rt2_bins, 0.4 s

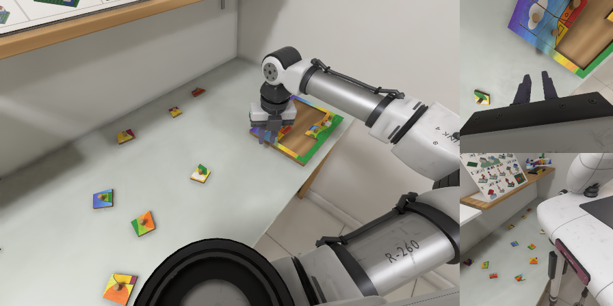R 628 -194 71, 0 -1 -100, -12 -99 0, 23. Base. Camera 245 -14 507, 62 -11 -77, -18 -98 0

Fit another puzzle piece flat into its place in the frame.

0 109 201 128 128 129 138 202 128 128 128
